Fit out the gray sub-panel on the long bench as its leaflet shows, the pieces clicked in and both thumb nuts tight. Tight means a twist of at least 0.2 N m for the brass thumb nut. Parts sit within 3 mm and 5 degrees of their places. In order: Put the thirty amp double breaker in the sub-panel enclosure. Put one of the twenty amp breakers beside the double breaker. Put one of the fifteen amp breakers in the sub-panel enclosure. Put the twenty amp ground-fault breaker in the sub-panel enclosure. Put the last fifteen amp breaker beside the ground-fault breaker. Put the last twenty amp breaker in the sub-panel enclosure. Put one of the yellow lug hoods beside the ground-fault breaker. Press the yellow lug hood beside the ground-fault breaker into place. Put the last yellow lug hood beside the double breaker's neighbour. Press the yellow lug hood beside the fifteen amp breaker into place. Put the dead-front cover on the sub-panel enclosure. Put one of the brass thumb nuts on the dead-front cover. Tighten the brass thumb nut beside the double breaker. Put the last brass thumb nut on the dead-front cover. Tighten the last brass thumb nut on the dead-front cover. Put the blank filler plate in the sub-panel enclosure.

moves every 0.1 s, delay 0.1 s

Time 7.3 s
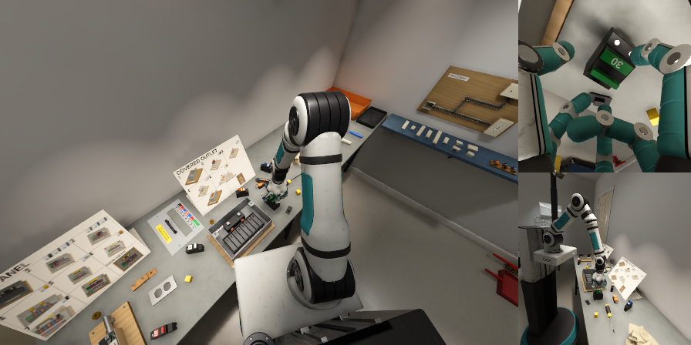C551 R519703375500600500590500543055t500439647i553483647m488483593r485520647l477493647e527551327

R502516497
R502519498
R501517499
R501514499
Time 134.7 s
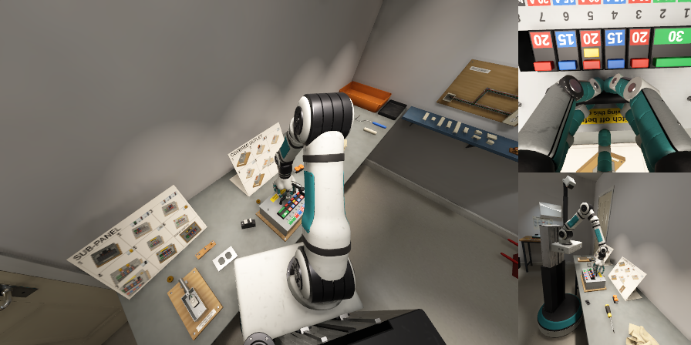C551 R533699374513598484402516515052t500486649i512495647m510513652r458558646l485496651e530553329

Rt500490498i511499500m506509501r499500500l490497501
Rt500486498i511499500l490496501
Rt500486497i511499500m506509500l490495500
Rt500487497i509497500m506509499l490495499
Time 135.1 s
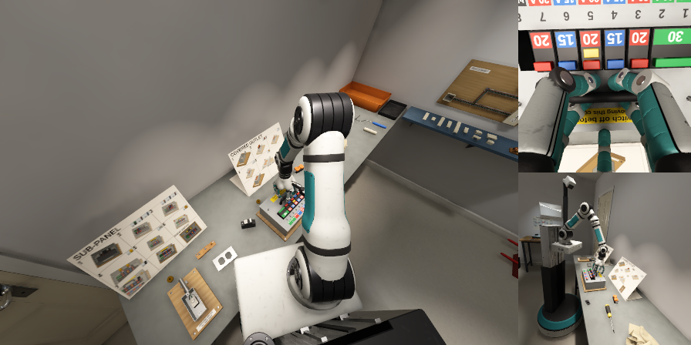C551 R533699373513598483402516515066t500475647i522494647m515520652r457558646l477493651e530553329

R501502499t500496500i502498501r501500500l490496499
Rt500501502i498499501m503503500l493498500
R501501499t500506503m501501500l497500500
Rt500509502i497500500l500501500
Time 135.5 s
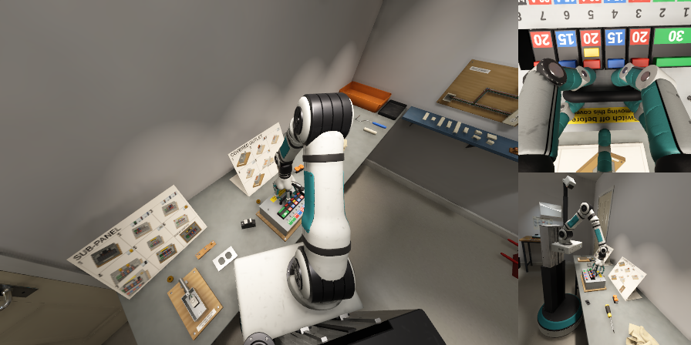C551 R533699374513598483402516515071t500472647i523492648m519526651r458558646l469490650e530553329

Rt500505501
Rt500499500m500499500
Rt500496499
hold
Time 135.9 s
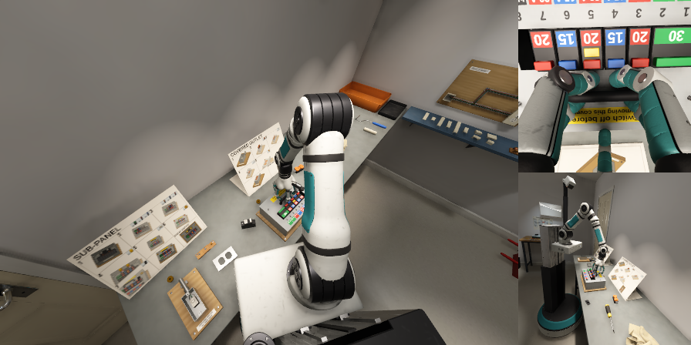C551 R533699374513598483402516515069t500475648i522492648m519525651r458558646l469491650e530553329

hold
R493491495t500496499i506499499m498499495r529459499l503500496
R484483490r534453496
R472482482499497500500r529460494l502500497
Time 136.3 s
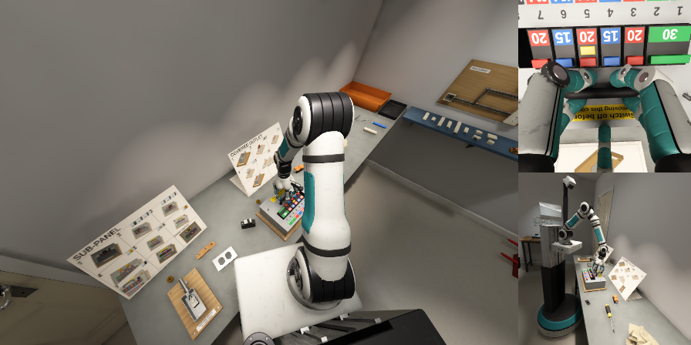C551 R529696372514598483402516515047t500471647i525492647m517523647r478530648l472491647e529550326

R463486476499494502500r507491498
R455491470500491503500r496505502
R450494466500488503500r494508503
R447497463499485504500
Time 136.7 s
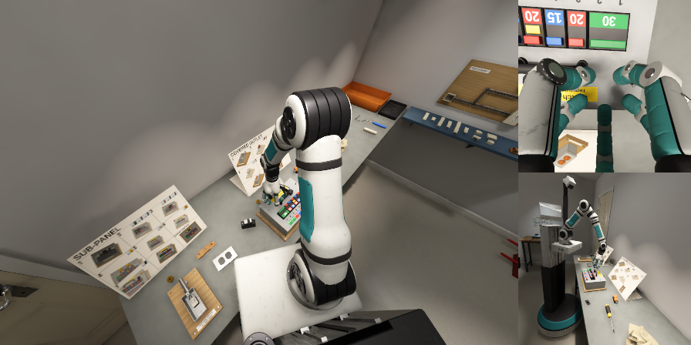C551 R511692360513598484401514502041t500470646i527491647m517524646r484521646l472491647e521545317

R446499462499483505500
R446500462500482505500
R446501462500481505500
R446501462499480505500
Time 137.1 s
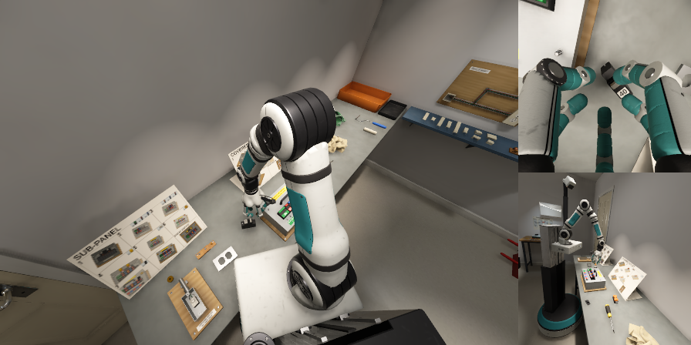C551 R488692344512599488403508476042t500470646i527491647m517524646r483523647l472491647e511543308

R446500462499480505500
R446500463500479506500
R446500463500478506500
R445500462500478505500
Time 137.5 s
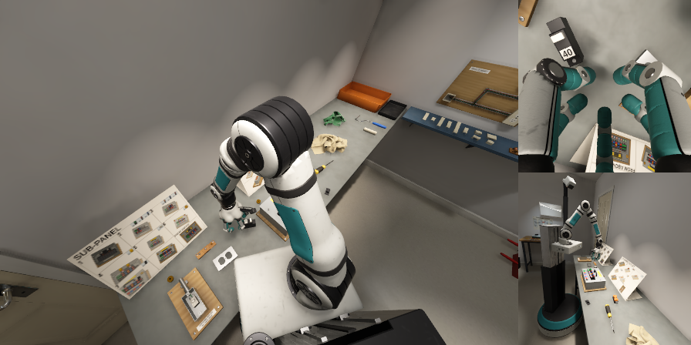C551 R465693328509599491415503447042t500470646i527491647m517524646r483523647l472491647e501543300

R445500462500478505500
R445501462500478505500
R445501463500478505500
R445500463501478504500
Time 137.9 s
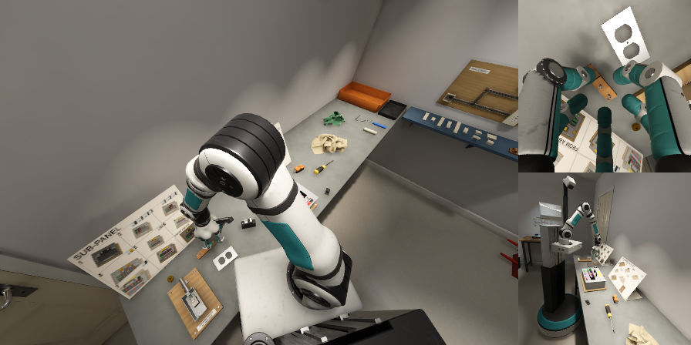C551 R441693311506600494436499423042t500470646i527491647m517524646r483523647l472491647e490547292

R445500463501479504500
R445501462501479504500
R446503463501480503500
R447505464501481503500
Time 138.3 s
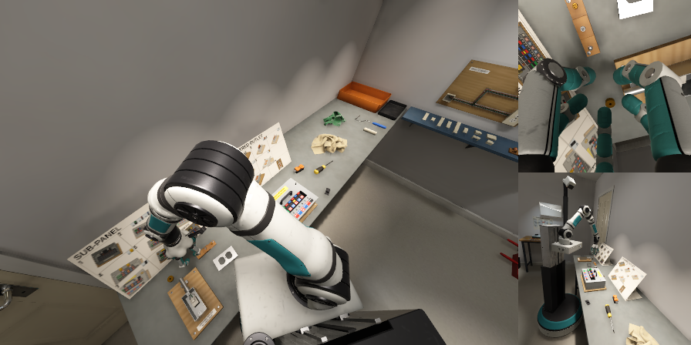C551 R415694293503600497466499406042t500470646i527491647m517524646r483523647l472491647e480553283

R449509465501483503500
R456517469501486502500
R465525475501488502500
R479533486500489502500
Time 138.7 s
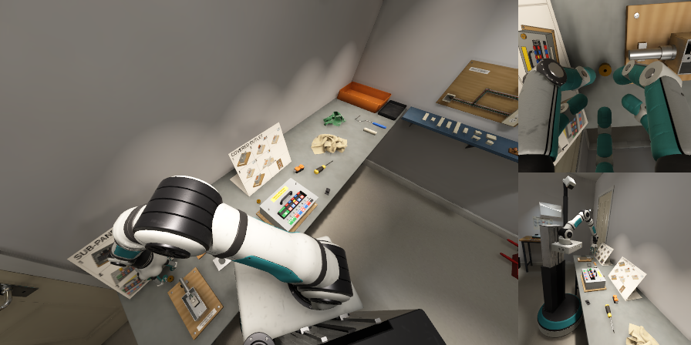C551 R399701282502600500485500401042t500470646i527491647m517524646r483523647l472491647e468564277

R493537495500491502500
R500534500500495502500
R502528501500498501500
R502516500500499501500
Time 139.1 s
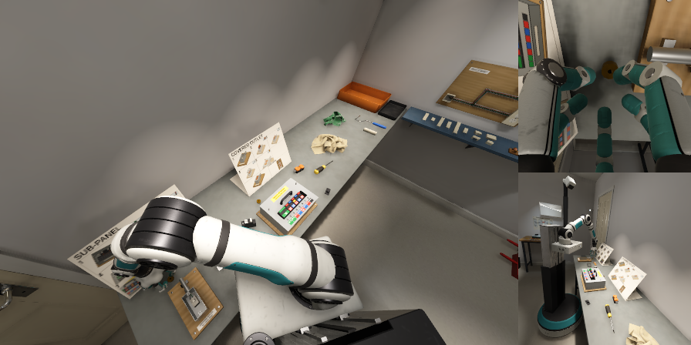C551 R396716280501600500494500400042t500470646i527491647m517524646r483523647l472491647e461574276

R501505500
hold
hold
hold
R501509500
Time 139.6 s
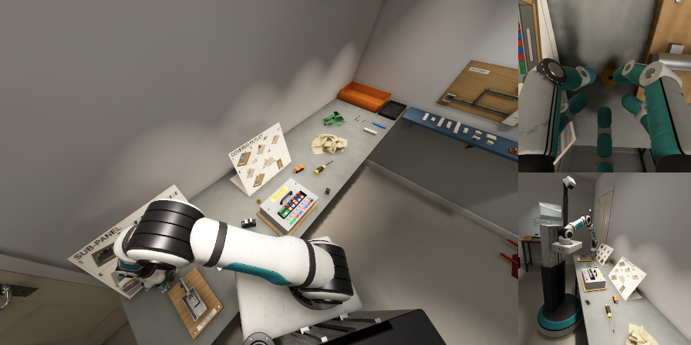C551 R396717280500600500494500400042t500470646i527491647m517524646r483523647l472491647e461575276

R501519500501500500500
R502521500
R502516500
R501509500
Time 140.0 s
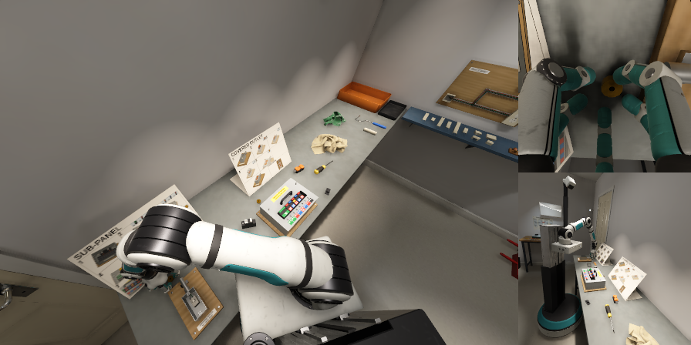C551 R397725281500600500494500400042t500470646i527491647m517524646r483523647l472491647e458580276

R501502500
hold
hold
R501499500500501500500t500501500i498501500m500499500r501498500l501501500
Rt500505500i494502500m498496500r503496500l505502500
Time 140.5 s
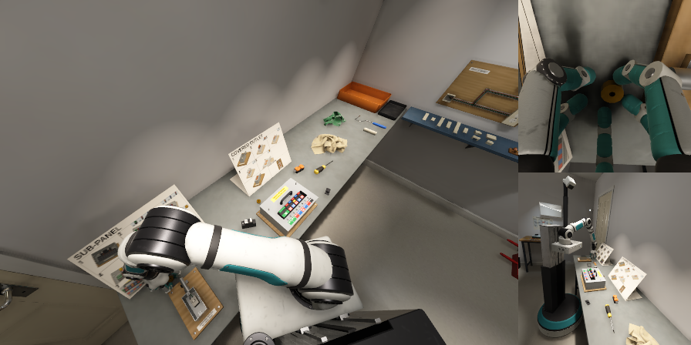C551 R396726281500600500494500400042t500470646i527491647m517524646r483523647l472491647e457581276

Rt500508500i491503500m495493500r505493500l508503500
R501499500500501500500t500510500i490503500m494492500r507491500l510503500
Rt500511500i497501500m495493500r507491500l511503500
R501499500500501500500t500505500i502499499m502502500r504495499l505502500
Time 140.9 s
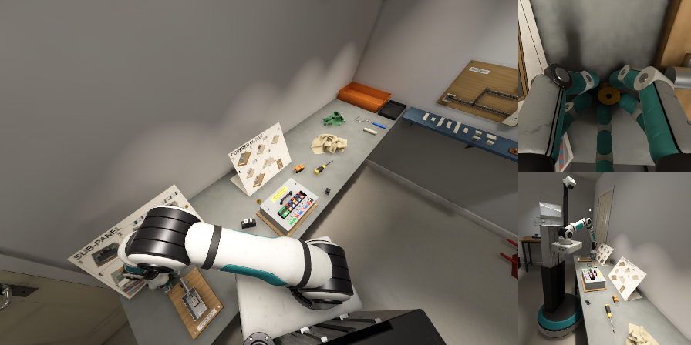C551 R396726281500600500493500400025t500480647i519493648m513518647r488516647l480494647e457581276

Rt500501500r500500499l505502500
R501500500500501500500t500508495i485506493m491489493r508489492l510503494
Rt500514491i476508488m486481488r513481486l518505488
Ri478508489m487483490r512483488l515504489
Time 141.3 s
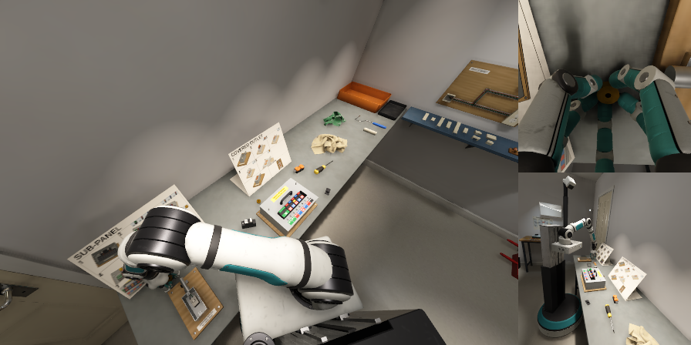C551 R396726281500600500491500400021t500483646i519493646m512517646r489514646l486495646e457581276

Rt500513492i477508487m487481488r515482487l517506488
hold
R501497500t500514493i476509486m487480487r516482486l518506489
R501486500t500514492i476510485m487479486r516482485l518506488
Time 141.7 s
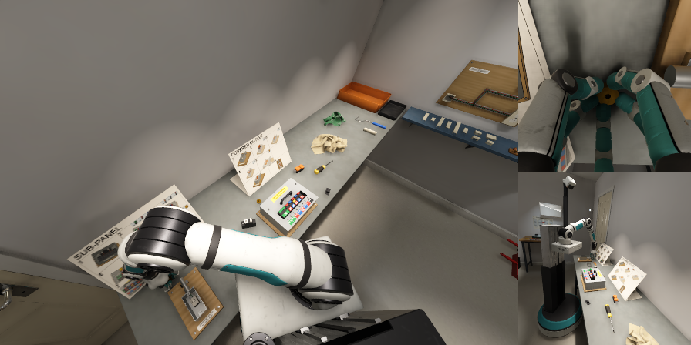C551 R396726281500600500491500400019t500484645i518493647m512517646r489512647l486495645e457581276

R501472500t500515492i475510484r517482485
R501460499t500515491i475510483m486479485r517481484l519507487
R504453501t500516491i474511483m485478485
R513450507500499500500t500517490i473511481m484477483r518480482l521507486
